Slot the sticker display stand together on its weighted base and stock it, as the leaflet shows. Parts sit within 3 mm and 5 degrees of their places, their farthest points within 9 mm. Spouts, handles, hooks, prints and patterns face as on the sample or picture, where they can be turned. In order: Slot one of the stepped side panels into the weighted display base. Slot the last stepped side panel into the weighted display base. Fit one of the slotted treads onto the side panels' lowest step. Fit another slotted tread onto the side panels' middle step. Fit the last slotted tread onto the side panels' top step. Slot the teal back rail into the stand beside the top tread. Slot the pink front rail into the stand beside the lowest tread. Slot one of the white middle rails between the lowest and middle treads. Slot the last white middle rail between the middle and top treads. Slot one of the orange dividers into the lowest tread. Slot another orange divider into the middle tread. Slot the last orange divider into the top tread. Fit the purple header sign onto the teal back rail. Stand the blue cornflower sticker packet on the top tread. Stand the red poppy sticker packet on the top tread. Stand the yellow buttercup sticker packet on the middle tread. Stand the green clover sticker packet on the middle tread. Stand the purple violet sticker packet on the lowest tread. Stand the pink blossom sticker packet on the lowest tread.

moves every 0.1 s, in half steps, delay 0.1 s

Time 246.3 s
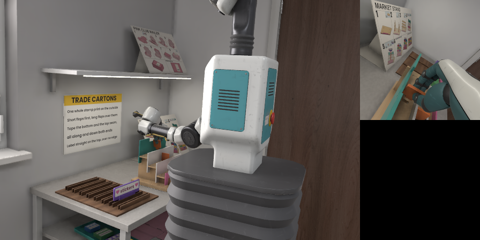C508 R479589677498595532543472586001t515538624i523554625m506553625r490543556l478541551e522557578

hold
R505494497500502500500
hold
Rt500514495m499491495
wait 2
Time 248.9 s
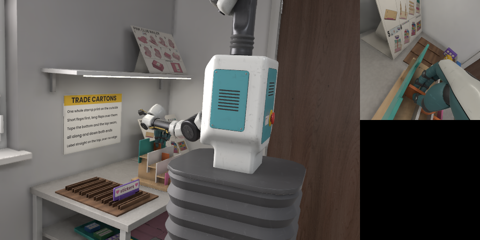C508 R479594679487598513544494589001t515537624i523554625m505553625r490543556l478541551e521551583

R500502500498500500500t500520492i498491496m500489494
R500510500494498501500t501521491i498490496
R502514498494498501500t501522491m499488494
R502514498
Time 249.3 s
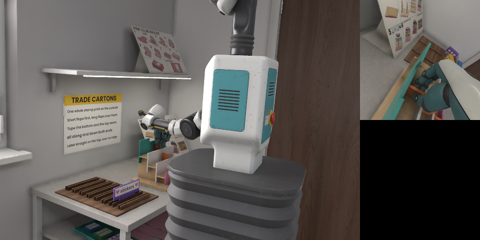C508 R479595679487599510544496590000t515538624i523554625m507553625r490543556l478541551e520550584

R501514496
R501512496
R501504496
R501496496
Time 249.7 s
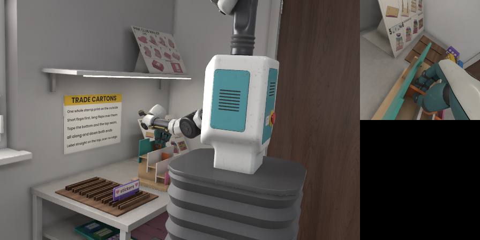C508 R479595679487599510544497590000t514538624i523554625m505552625r490543556l478541551e520549584

R503496496
hold
hold
Rt501517494i499493497m500491495
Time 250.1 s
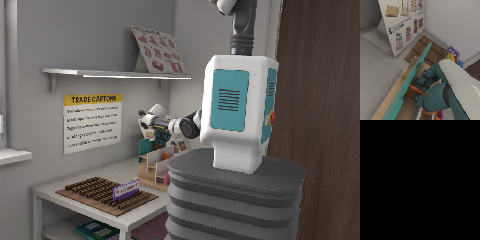C508 R479595679487599510544497590000t514538624i523554625m505553625r490543556l478541551e520549584

Rt500506498i500498499m500497498
Rt500499500i500501500m500501500
Rt500497500i500503500m500503500
Rt500495500i500505500m500505500
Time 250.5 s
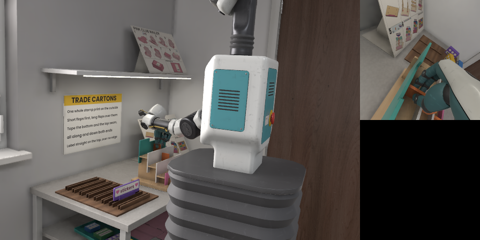C508 R479595679487599510544497590004t514536624i523555625m505554625r490543556l478541551e520549584

R501496496
Rt500499500i500503500m500504500r500499502l500499501
Ri500502500m501503500r500496503l501498505
Rt501500500r500499505l500499504
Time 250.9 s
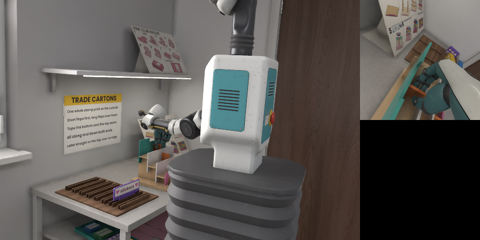C508 R479596679487599510544497590012t514532624i524560625m505559625r490542557l478541551e520549584

Rr500499504l500499503
Rm501501500l501499504
Rr500501504l501499504
Rr500501504
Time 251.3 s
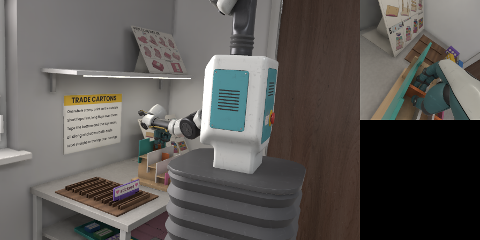C508 R479595679487599510544497590013t515532624i524561625m506561625r490540562l479539557e520549584

Rr500500502
Rr500499501l500500501
R501492496r500499501
R501480496
R503464494
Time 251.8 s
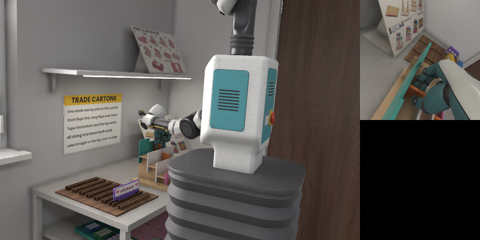C508 R479595679487599510544497590013t515532624i524561625m506561625r491540565l479539559e520549584

R516448491
R524438480500498500500
R516446466500492498500
R500460453498482498500
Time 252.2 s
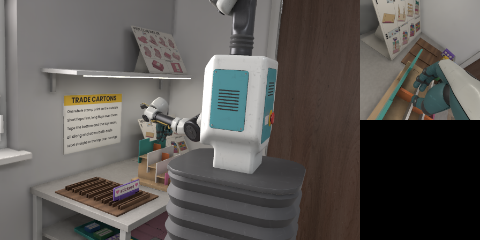C508 R482585677487599510543497590013t515532624i524561625m506561625r491540566l479539560e525552585

R485482438496472497500
R476498429497466495500
R471508424499464496500
R471508424499462496500
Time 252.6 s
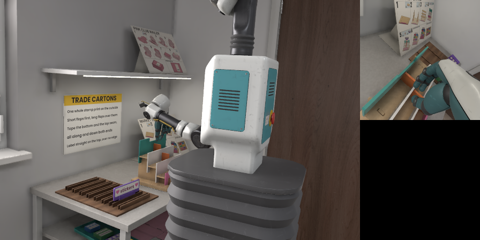C508 R479582666488599506526497596014t515532624i524561625m506561625r491540566l479539560e532559582

R471510422499462496500
R473514424499462496500
R473516424499462496500
R473518424498464498500
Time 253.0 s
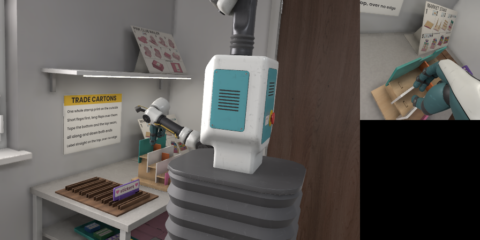C508 R473585650490599503499497600014t515532624i524561625m506561625r491540566l479539560e537567575

R471522422498464498500
R471526424499464496500
R471526424501462496500
R473526424501462496500
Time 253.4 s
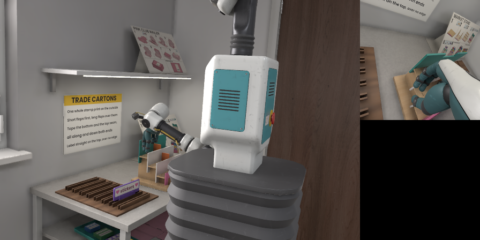C508 R467591632493600500470498595014t515532624i524561625m506561625r491540566l479539560e539573567

R473526424501462496500
R471528424501464496500
R471528422501464496500
R471528422501462496500
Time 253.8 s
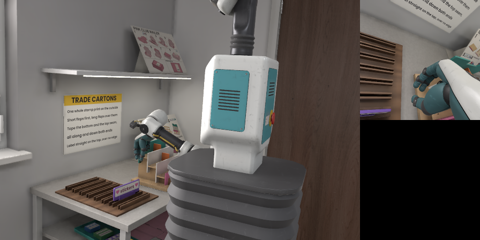C508 R462596619495600499448498585014t515532624i524561625m506561625r491540566l479539560e539579556

R471526424501462496500
R473526424501464496500
R473528424501464496500
R474530430501466496500
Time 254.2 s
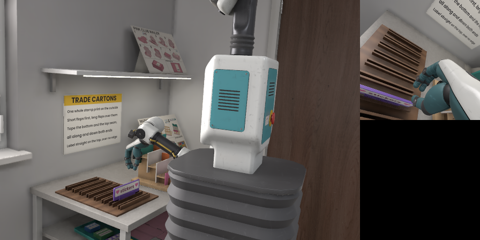C508 R456603603499600500427500568014t515532624i524561625m506561625r491540566l479539560e537582545

R483532450500476498500
R492530474500488500500
R499518492
hold
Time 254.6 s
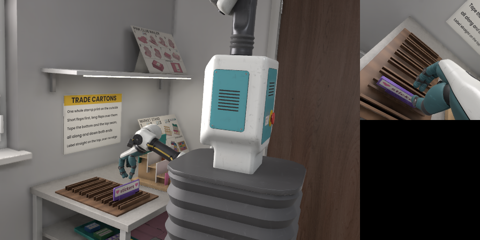C508 R453610592501600500416501554014t515532624i524561625m506561625r491540566l479539560e536583537

hold
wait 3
R498498498
hold
R498498498
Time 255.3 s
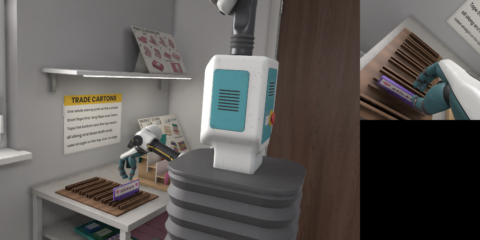C508 R453611592501600500416501554014t515532624i524561625m506561625r491540566l479539560e536583537

hold
hold
R498510500
R498524500
R500536500
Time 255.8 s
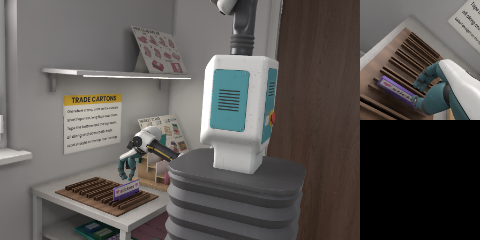C508 R452613593501600500416501554014t515532624i524561625m506561625r491540566l479539560e536583537

R502538500
R502532498
R500520498
R499508496
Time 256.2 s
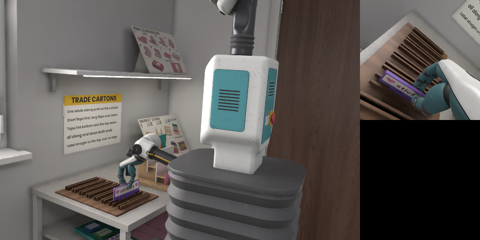C508 R452620593501600500416501554014t515532624i524561625m506561625r491540566l479539560e537584536

hold
hold
Rt500504500i500496500m500495500
hold
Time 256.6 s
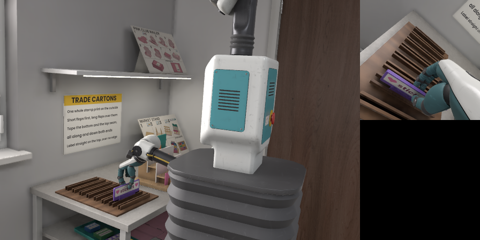C508 R452621593501600500416501554013t515532624i524561625m506561625r491540566l479539560e537584536

Rt500504500i500496500m500495500
Rt500504500i500496500m500495500
Ri500496500m500495500
Rt500499500i500495500m500500499
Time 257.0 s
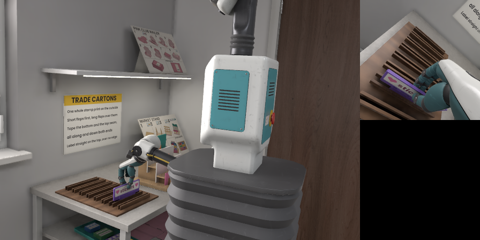C508 R452621593501600500416501554004t515536624i524555625m506555626r491540566l479539560e537584536

Rt500504498i499499499m500498498
Rt501512496i499497498m499496497r499500498l500501498
Rt502518494i498495497m499493497r500500497l501500497
Ri499493497m499492497r500500497l501501497
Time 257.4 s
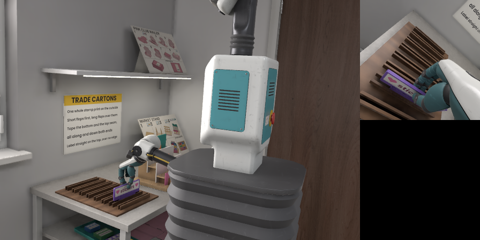C508 R452621593501600500416501554002t515538624i524555625m506554625r490540564l479539558e537584536

Rr500500497l501501497
Rm500492496r500500497
Rr500500497l500500498
Rr500500497l500500498
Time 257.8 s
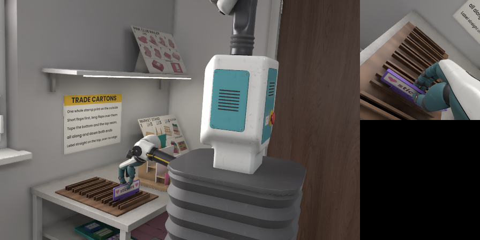C508 R452621593501600500416501554001t515538624i524554625m506554625r490540561l479540555e537584536

hold
Rr500501498l500501498
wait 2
R500496498r499501499l500501499
R500488498
R500476498
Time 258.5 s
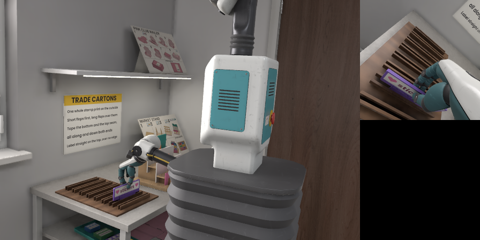C508 R452621593501600500416501554001t515538624i524554625m507554625r490541557l479541552e537584536

R500460498r500501499
R500446498
R500432498
R500422498
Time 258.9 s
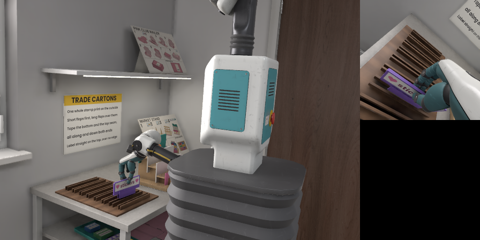C508 R452614593500600500416500554001t515538624i524554625m507554625r490542556l478542551e536583536

R500418498
R500420498500500500500
R500418498
R501422496
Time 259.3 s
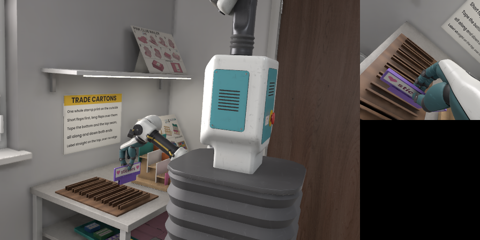C508 R452598593500600500416500554001t515538624i524554625m507554625r490542556l478542551e532582539

R499436496
R499454496
R500474498
hold
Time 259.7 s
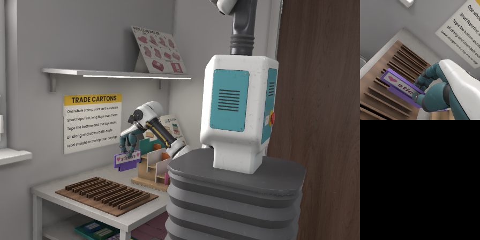C508 R452586593500600500416500554001t515538624i524554625m507554625r490542556l478542551e527579541

hold
hold
B500498500
B498494500
